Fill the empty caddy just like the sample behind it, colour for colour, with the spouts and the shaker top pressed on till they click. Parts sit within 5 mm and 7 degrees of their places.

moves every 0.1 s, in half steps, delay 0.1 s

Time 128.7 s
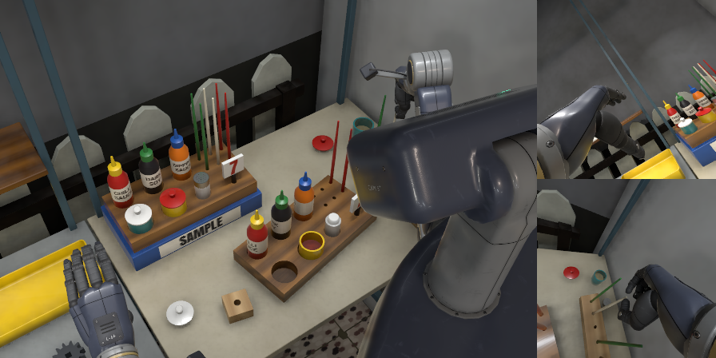C549 R570720489499600506512495599003t517533606i519559608m506544574r490540566l479539559e579724405 L437710376465550579520587454096t515512623i521394624m504394625r487393622l472396602e510732271

Rt500503500i500495500
Rt500503500i500495500
Rt500503500i501495499
Rt500503500
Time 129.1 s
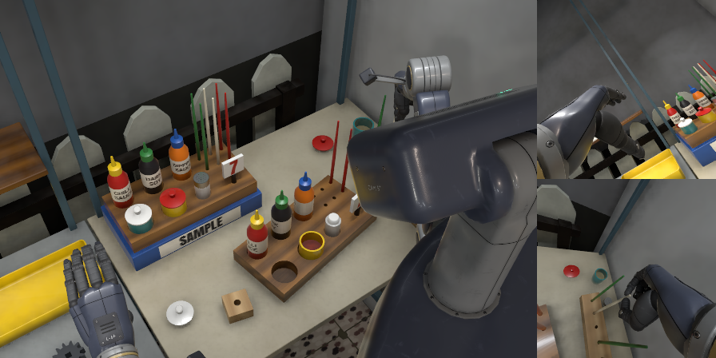C549 R570722489499600506512495599000t517536606i519554609m506543574r490540566l479539559e579725404 L437710376465550579520587454096t515512623i521394624m504394625r487393622l472396602e510732271

Rt500500499i500498499
Rt500502498i500497498m500500499r500500499l500500499
Rt501504497i501495497m500500497r500500497l500500497
hold
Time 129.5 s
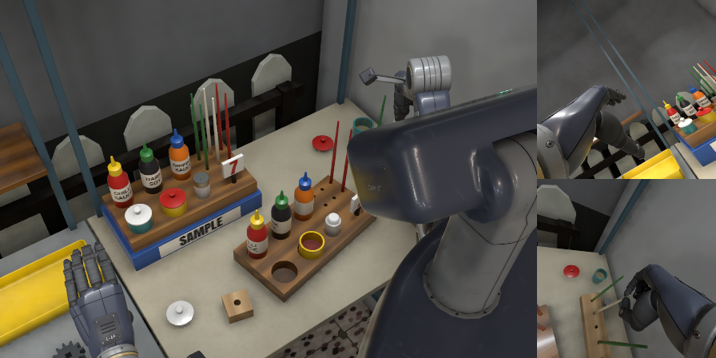C549 R570722489499600506512495599000t517537606i519552608m506543573r490540565l479539559e579725404 L437710376465550579520587454096t515512623i521394624m504394625r487393622l472396602e510732271

Rt501505498i501495498m500500497r500500497
Rm500500497r500500498l501499499
hold
Ri501495497l501499499
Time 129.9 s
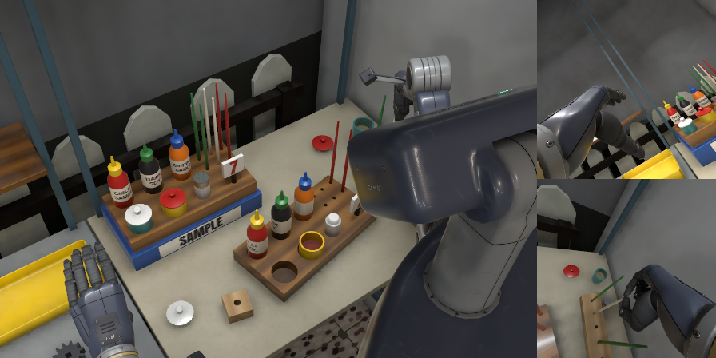C549 R570722489499600506512495599000t518537606i519551608m506544569r490540562l479539556e579725404 L437710376465550579520587454096t515512623i521394624m504394625r487393622l472396602e510732271

hold
Rl501500499
Rl501500499
hold
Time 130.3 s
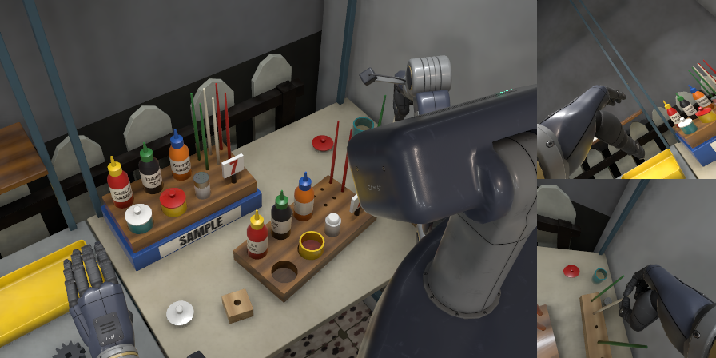C549 R570722489499600506512495599000t518537606i520551608m506544569r490540561l480538555e579725404 L437710376465550579520587454096t515512623i521394624m504394625r487393622l472396602e510732271

hold
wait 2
R500478498
R502456498
R502434498
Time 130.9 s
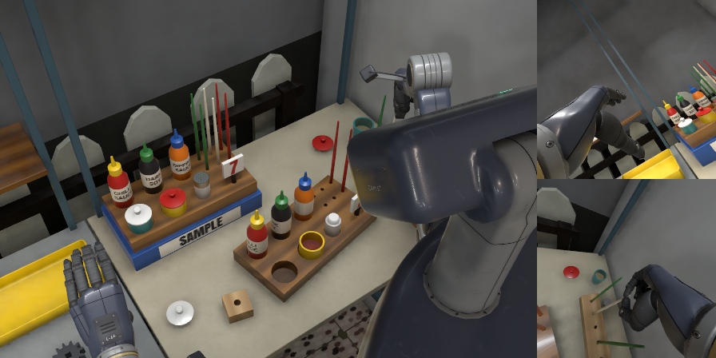C549 R570717489499600506512494599000t518537606i520551608m506544569r490540561l480538555e580723407 L437710376465550579520587454096t515512623i521394624m504394625r487393622l472396602e510732271

R502418494500498502500e517464553
R497414478500494502500e519464549
R494422460502490500500
R489440449502486498500
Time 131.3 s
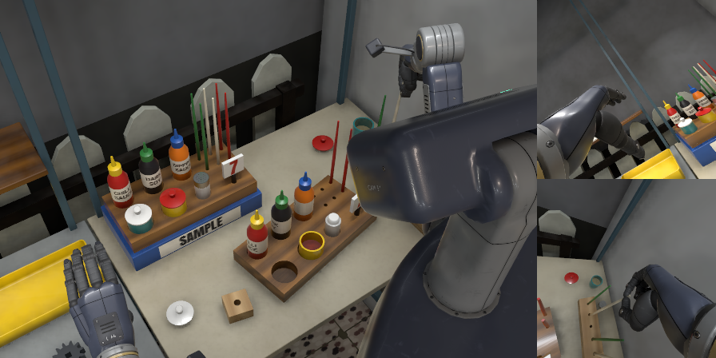C549 R569700485498600507507494600000t518537606i520551608m506544569r490540561l480538555e583716417 L437710376465550579520587454096t515512623i521394624m504394625r487393622l472396602e510732271

R484454441500486500500
R480458437502486500500e556474505
R469458426502482500500e620448495
R461466414500480500500e630430492
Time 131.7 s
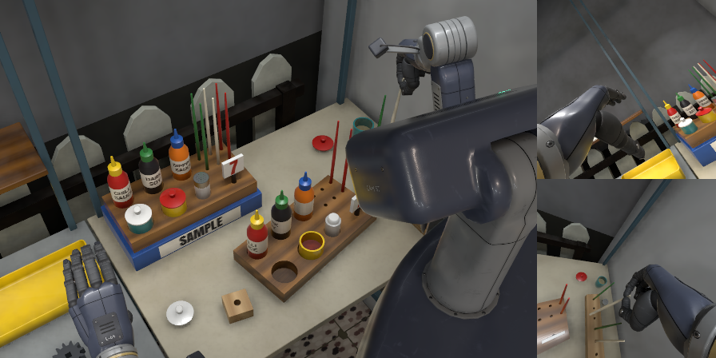C549 R564690472498600509496491600000t518537606i520551608m506544569r490540561l480538555e596709418 L437710376465550579520587454096t515512623i521394624m504394625r487393622l472396602e510732271

R451478423498480500500e580442501
R441488448498480502500e531460514
R429496480500478502500e511466521
R422506505500478500500e499474524
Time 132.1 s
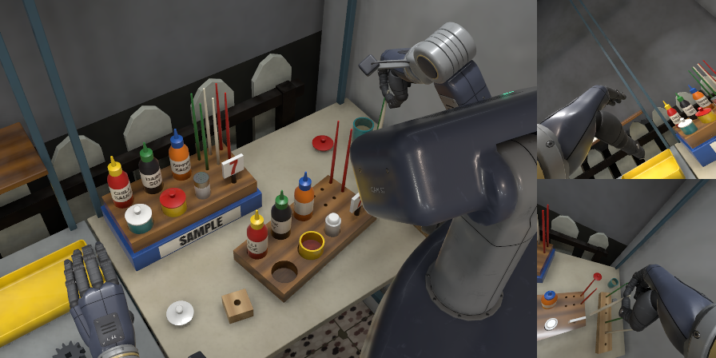C549 R552688461498600509481491598000t518537606i520551608m506544569r490540561l480538555e607699420 L437710376465550579520587454096t515512623i521394624m504394625r487393622l472396602e510732271

R420520529500478500500e479492523
R423532545502478502500e469510516
R437546544502480502500e474524500
R454552535504482502500e483530485
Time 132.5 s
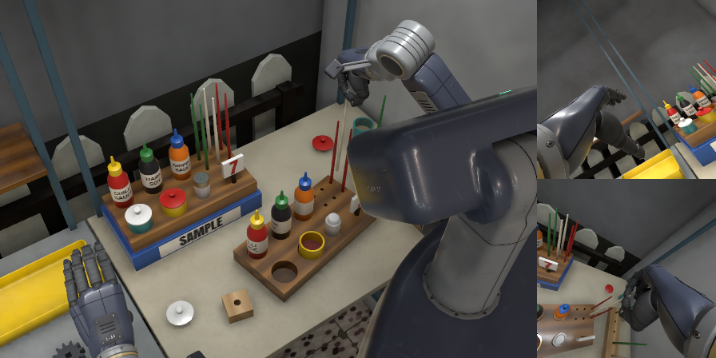C549 R536695469497600508465491593000t518537606i520551608m506544569r490540561l480538555e601699424 L437710376465550579520587454096t515512623i521394624m504394625r487393622l472396602e510732271

R475550520504488502500
R492540506502494502500
R500522500
hold
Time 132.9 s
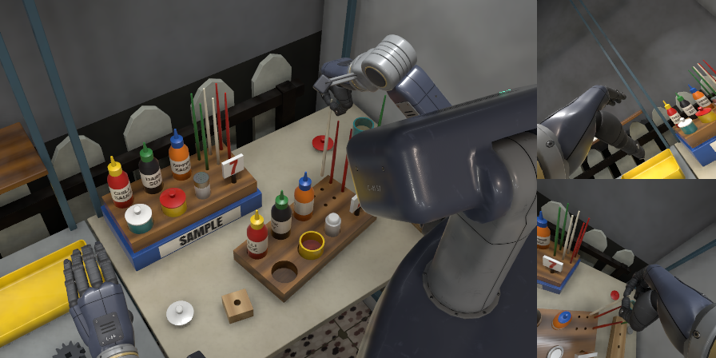C549 R532703472495599509460490591000t518537606i520551608m506544569r490540561l480538555e600705420 L437710376465550579520587454096t515512623i521394624m504394625r487393622l472396602e510732271

hold
R500498498
hold
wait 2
R504508498
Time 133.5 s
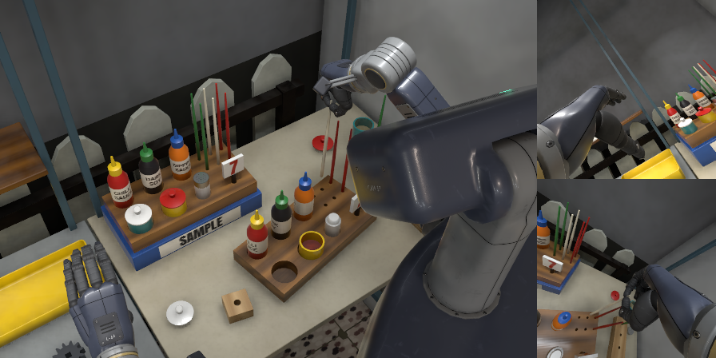C549 R532703472495599509460490591000t518537606i520551608m506544569r490540561l480538555e600705419 L437710376465550579520587454096t515512623i521394624m504394625r487393622l472396602e510732271

R506520500
R506530500
R506536500
R504536498
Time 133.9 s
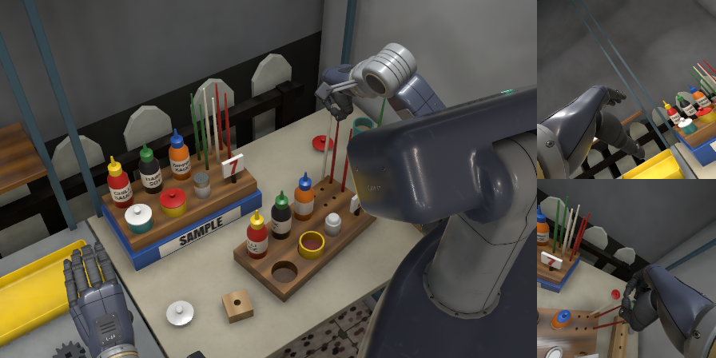C549 R533708472495599509460490591000t518537606i520551608m506544569r490540561l480538555e600709415 L437710376465550579520587454096t515512623i521394624m504394625r487393622l472396602e510732271

R502528498
R500522498e503510486
R500518498
R502510498
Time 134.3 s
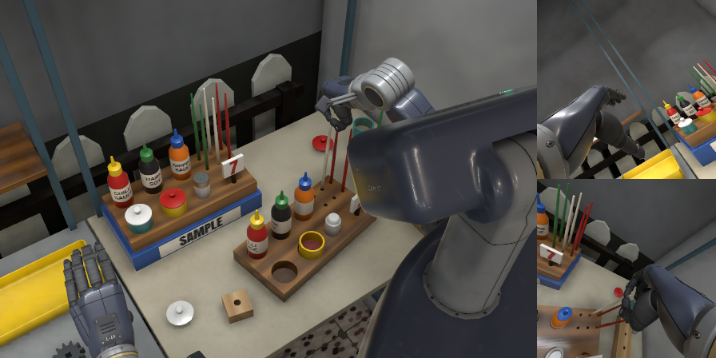C549 R533715473495599509460490591000t518537606i520551608m506544569r490540561l480538555e601712411 L437710376465550579520587454096t515512623i521394624m504394625r487393622l472396602e510732271

hold
R500500496
hold
hold
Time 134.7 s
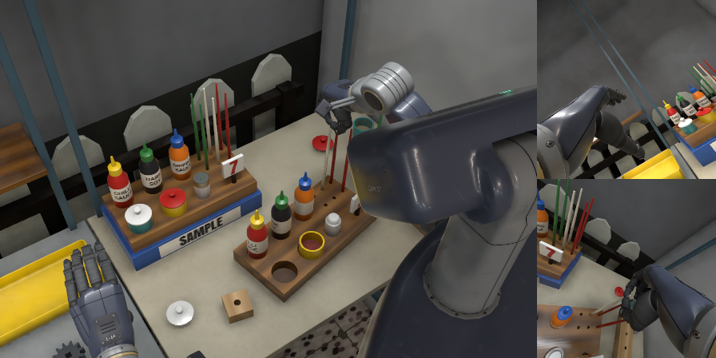C549 R533716473495599509460490591000t518537606i520551608m506544569r490540561l480538555e601713410 L437710376465550579520587454096t515512623i521394624m504394625r487393622l472396602e510732271

hold
R500502498t500501500i500499499m500500505r500500504l499501504
R500510496502500498500m500500504r500500503l499501503
R498516496
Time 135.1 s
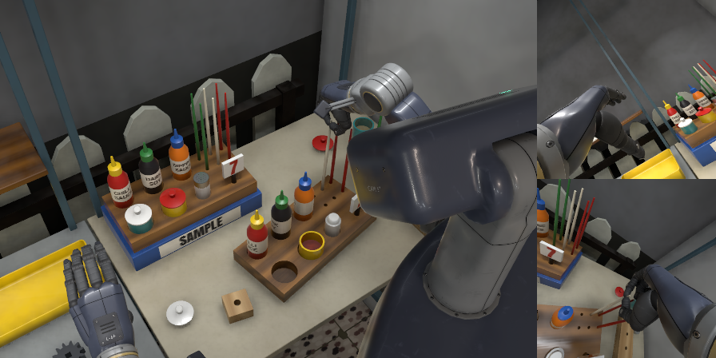C549 R533718472496599510460490591000t518537606i520552608m506543572r491540564l479539558e600713409 L437710376465550579520587454096t515512623i521394624m504394625r487393622l472396602e510732271

R498516496500500498500m500500499r499501500
R500514498
R500514498
R500510498
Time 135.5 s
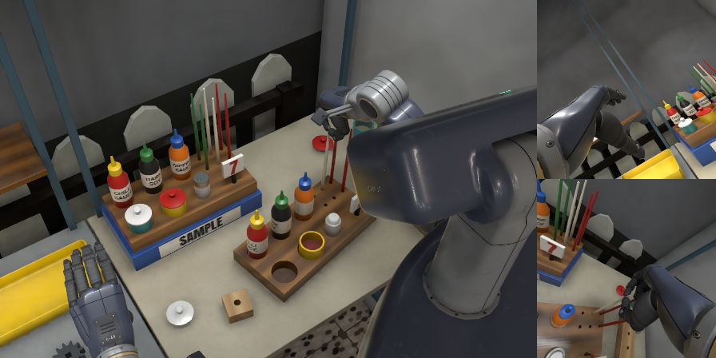C549 R533721472497600509459490591000t518536606i520552608m506543571r490541564l479539558e600715408 L437710376465550579520587454096t515512623i521394624m504394625r487393622l472396602e510732271

R500506498
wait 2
R502498496r500500499
Rt500501500i500499500r500500499
R502498496t500499500i500501500r500500501
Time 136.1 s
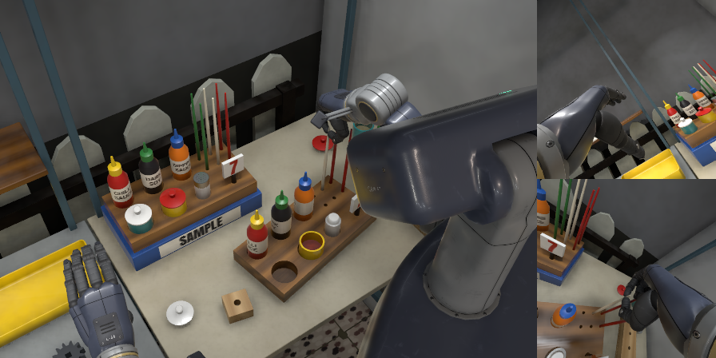C549 R533722472497600510460490591000t518536606i520552608m506543571r490541564l479539558e599716407 L437710376465550579520587454096t515512623i521394624m504394625r487393622l472396602e510732271

R502492496t500498500i500502500r500500501
R502478496t500496501i500504500
R502464496t500495500i500505500
R510458495500504500500t500491501i499512500m500500501l500500501
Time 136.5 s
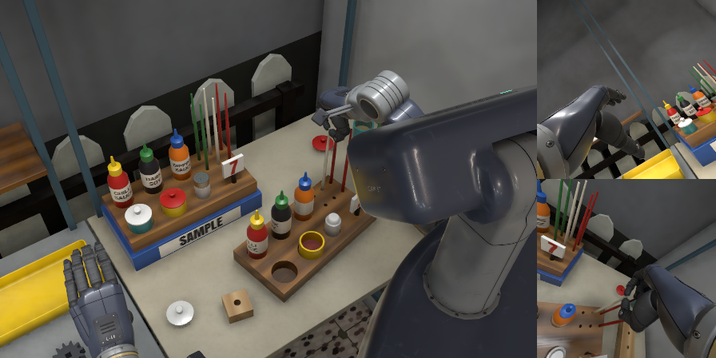C549 R533718472497599510460490591002t518533607i520556608m506543571r490540564l479539558e600714409 L437710376465550579520587454096t515512623i521394624m504394625r487393622l472396602e510732271

R522458495500508500500t500495501i498510500m500500502r500500501e511478521
R546458491500516500500t500497500m500500503e520482507
R573460487498522502500t500500499r500500501e525488490
R591468484498524502500l501500501e530498472
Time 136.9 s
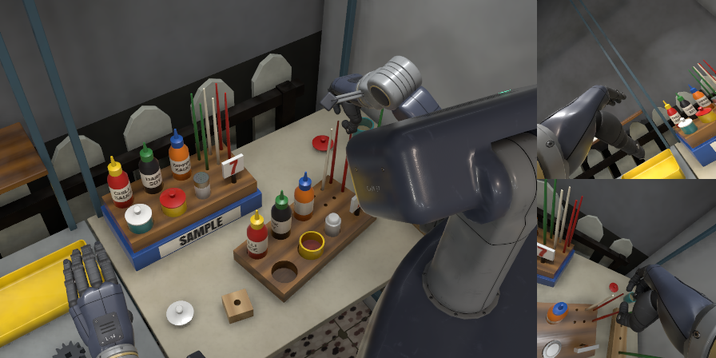C549 R542709471497600509470490595012t518528607i518566608m506543574r490540565l478539559e604711410 L437710376465550579520587454096t515512623i521394624m504394625r487393622l472396602e510732271

R603476482498524500500e520514461
R607484481498524500500e493534454
R607494481498524502500e471544456
R607500481498526500500e461544460
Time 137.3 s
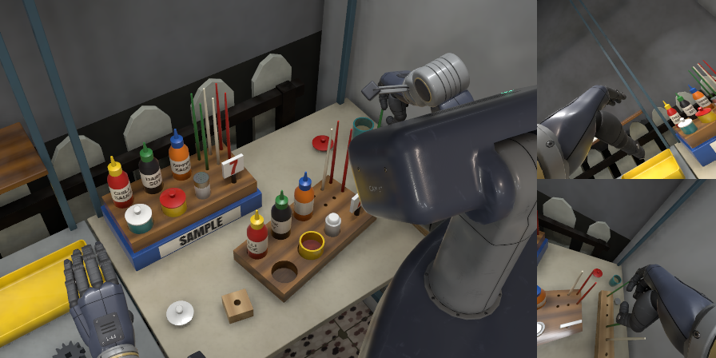C549 R565705467497600509488491599012t518528606i518566608m506543574r490540566l479539560e603717401 L438710376465550579520587454096t515512623i521394624m504394625r487393622l472396602e510732271

R603504482498526500500e460536470
R589510484498524500500e461528478
R571514488498522500500e465522486
R544518491498516500500e469518488
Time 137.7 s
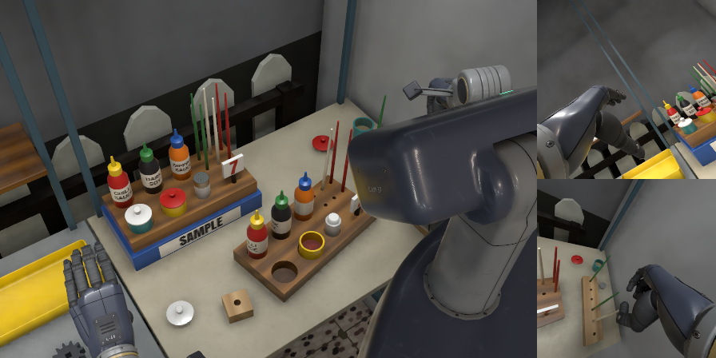C549 R585707464498600508506492599012t518528606i518566608m506543574r490540566l479539560e595724395 L437710376465550579520587454096t515512623i521394624m504394625r487393622l472396602e510732271

R520520495498510498500e475514488
R508512498e485508491
hold
hold
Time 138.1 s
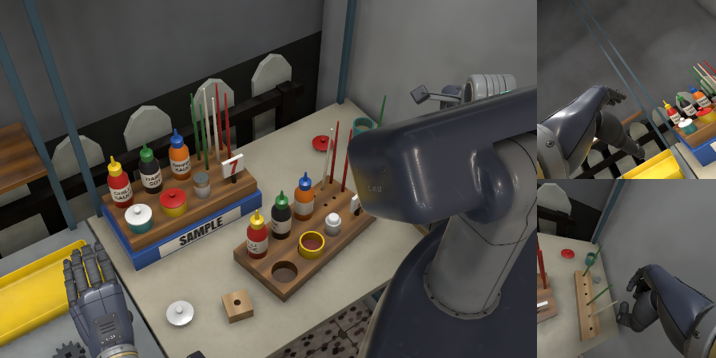C549 R587710464499600507511493599012t518528606i518566608m506543574r490540566l479539560e592725393 L437710376465550579520587454096t515512623i521394624m504394625r487393622l472396602e510732271

hold
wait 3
R498510498t500505500i500494500
R496524498498500502500e475514488
R498536498e461520478
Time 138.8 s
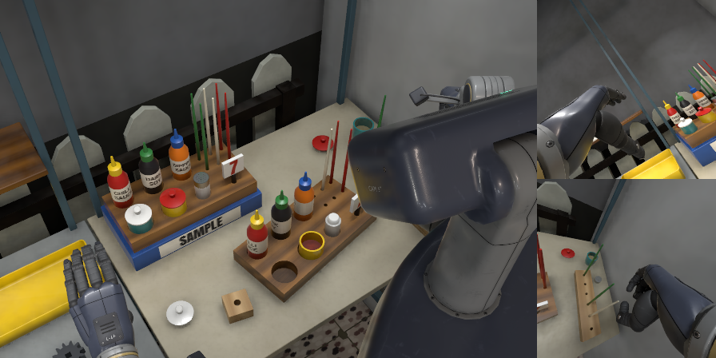C549 R587713464498600506511494599007t518531606i518562608m506543574r490540566l479539560e589727392 L437710376465550579520587454096t515512623i521394624m504394625r487393622l472396602e510732271

R500542498i501494499e456520471
R500536496t500501500i501494499e462518470
R500528496t500502500e471512478
R502514496t500503500i501495500
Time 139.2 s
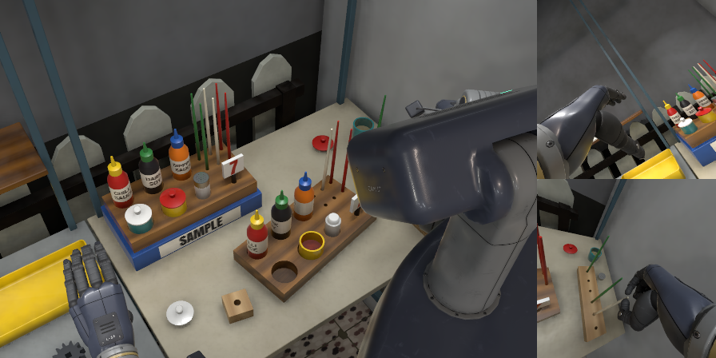C549 R586721464498600506511494599001t518534606i519556608m506543574r490540566l479539560e581730386 L437710376465550579520587454096t515512623i521394624m504394625r487393622l472396602e510732271

R502504498t500504500i500495500
Ri500496500
Rt500503500
Rt500500499i500498499
Rt501502497i501496497m500500498r500500498l500500498
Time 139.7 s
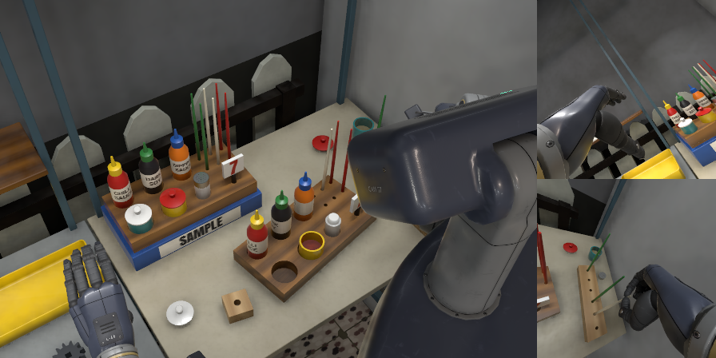C549 R587722464498600506511494599000t517537607i519553608m506543574r490540566l479539560e581731386 L437710376465550579520587454096t515512623i521394624m504394625r487393622l472396602e510732271

Rt500504497i501495497m500500497r500500497
Rm500500497l501500497
Rt500505498i501495498m500500497r500500497
Rt501504499i501496498m500500497r500500497l501501497
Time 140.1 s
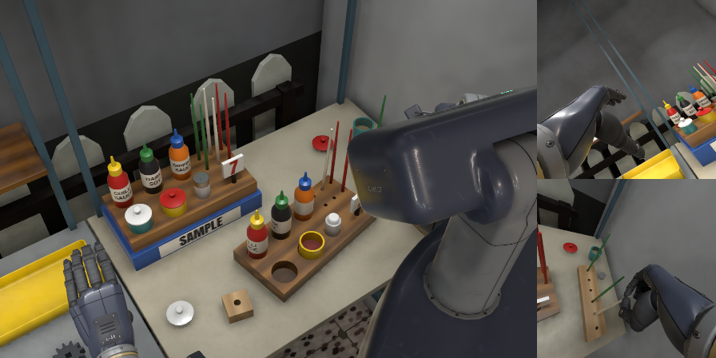C549 R586722464498600506511494599000t517536606i519551608m506543571r490540563l479539557e581731386 L437710376465550579520587454096t515512623i521394624m504394625r487393622l472396602e510732271

Rt501503499m500500497l501499499
Ri500497498l501499499
hold
Rl501499499
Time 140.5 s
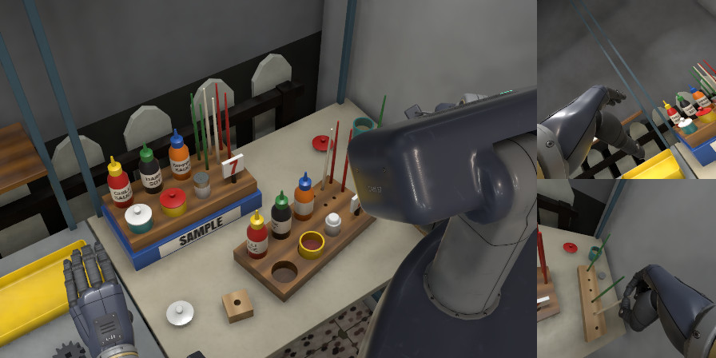C549 R586722464498600506511494599000t518536606i519551608m506543568r490540561l480539555e581731386 L437710376465550579520587454096t515512623i521394624m504394625r487393622l472396602e510732271

hold
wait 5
R502480498
R502460498e510488537
R502448498
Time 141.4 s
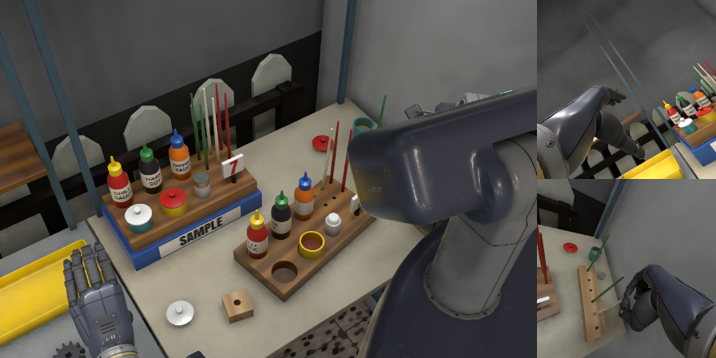C549 R587719464498600506511494599000t518536606i519551608m506543568r490540561l480538555e582730390 L437710376465550579520587454096t515512623i521394624m504394625r487393622l472396602e510732271

R500444498
R496444492500494500500
R489446483500488500500
R481444477502478500500e540472534
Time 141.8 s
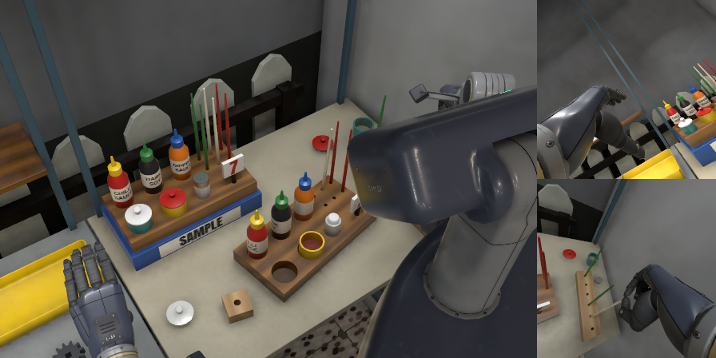C549 R586707463498600506508494600000t518536606i519551608m506543568r490540561l480538555e587725400 L437710376465550579520587454096t515512623i521394624m504394625r487393622l472396602e510732271

R474444474502470500500e577460519
R472448472500466500500e597450508
R472450472500464502500e587446507
R468450474500462502500e567448512
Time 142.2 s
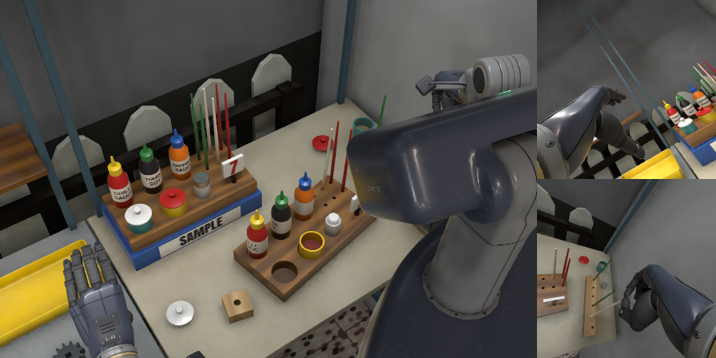C549 R580696458497600507486493599000t518536606i519551608m506543568r490540561l480538555e605715403 L437710376465550579520587454096t515512623i521394624m504394625r487393622l472396602e510732271

R464452476500460502500e549450519
R459454480500462502500e534454526
R455456485500462502500e520456531
R451458491502462502500e512458533
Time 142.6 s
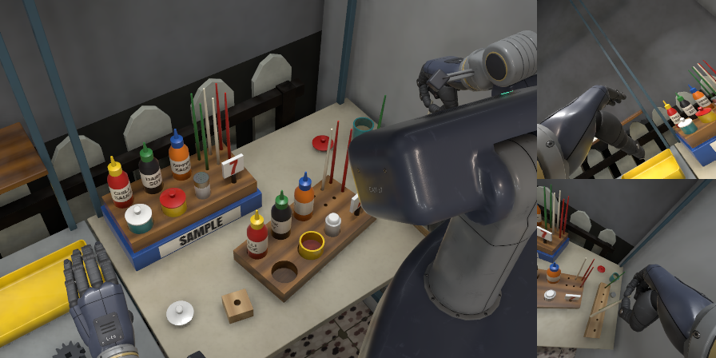C549 R572686454495600506458493591000t518536606i519551608m506543568r490540561l480538555e613704408 L437710376465550579520587454096t515512623i521394624m504394625r487393622l472396602e510732271

R448464495502462502500e506462536
R444474501500462502500e494470538
R442480510500462502500e482478537
R441490518502462500500e476484536
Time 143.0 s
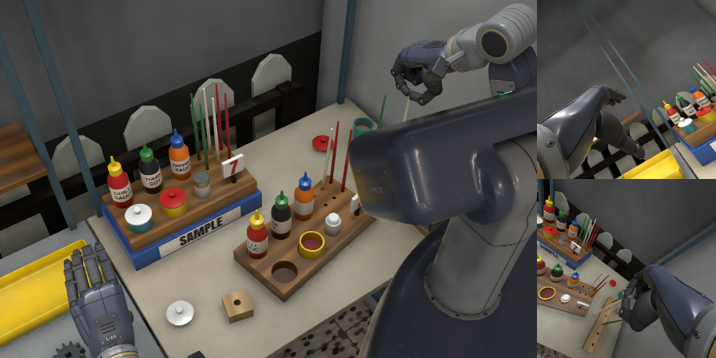C549 R560679454493600505434492575000t518536606i519551608m506543568r490540561l480538555e612697417 L437710376465550579520587454096t515512623i521394624m504394625r487393622l472396602e510732271

R443500522502462500500
R445510523502462502500
R447516525502462502500
R455528523502464502500
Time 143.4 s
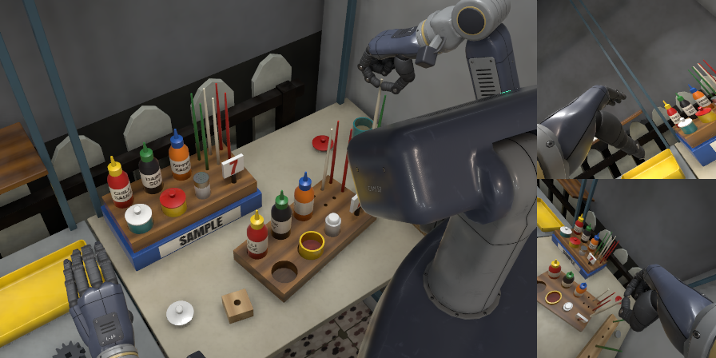C549 R547680460492600504415491553000t518536606i519551608m506543568r490540561l480538555e605697423 L437710376465550579520587454096t515512623i521394624m504394625r487393622l472396602e510732271

R461538520502464502500
R471548518502464500500
R479554513502464500500
R486558507502468500500e489524487
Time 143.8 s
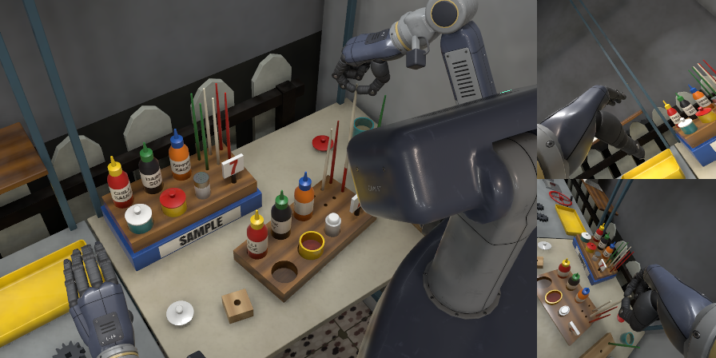C549 R540689465491600502404491527000t518536606i519551608m506543568r490540561l480538555e600701423 L437710376465550579520587454096t515512623i521394624m504394625r487393622l472396602e510732271

R492558502502474502500e495524482
R496552500502484502500
R498540498
R500522496500498500500
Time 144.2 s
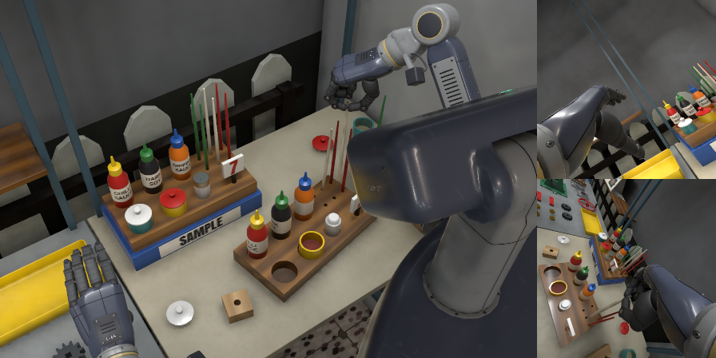C549 R538702466490599501401490511000t518536606i519551608m506543568r490540561l480538555e599706419 L437710376465550579520587454096t515512623i521394624m504394625r487393622l472396602e510732271

hold
hold
hold
hold
hold
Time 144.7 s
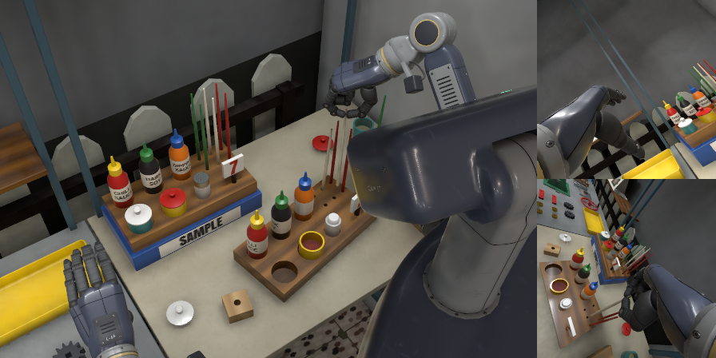C549 R538704466490599501401490510000t518536606i519551608m506543568r490540561l480538555e599707419 L437710376465550579520587454096t515512623i521394624m504394625r487393622l472396602e510732271

hold
R500508498
R498518500
R498530500
R498536498
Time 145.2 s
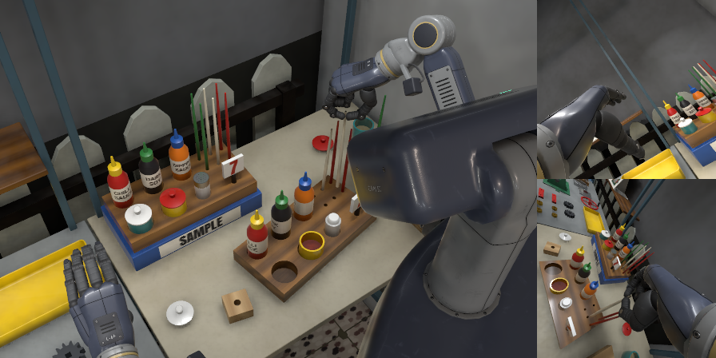C549 R537707466490600501401490511000t518536606i519551608m506543568r490540561l480538555e598709417 L437710376465550579520587454096t515512623i521394624m504394625r487393622l472396602e510732271

R500532498
R500526498
R500524496
R500520496
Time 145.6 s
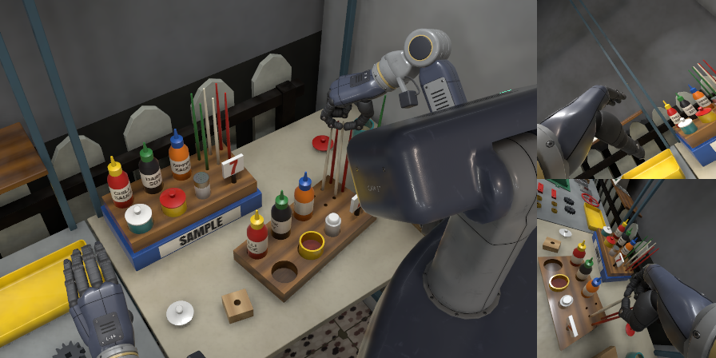C549 R537714466490599501401490510000t518536606i519551608m506543568r490540561l480538555e597713413 L437710376465550579520587454096t515512623i521394624m504394625r487393622l472396602e510732271

hold
R502504498
hold
hold
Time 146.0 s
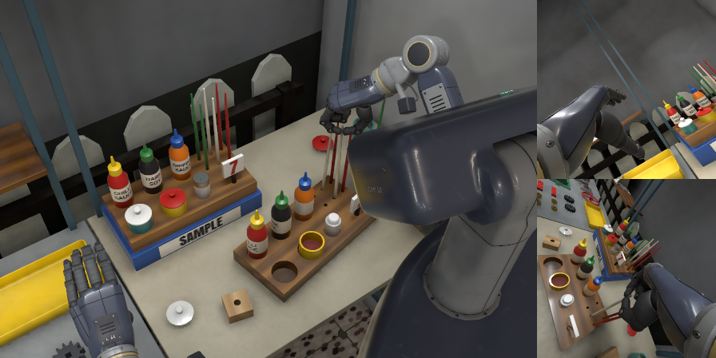C549 R537715466490599501401490511000t518536606i519552607m506543568r490540561l480538555e597713413 L437710376465550579520587454096t515512623i521394624m504394625r487393622l472396602e510732271

hold
R500488498
R500474496
R500460496
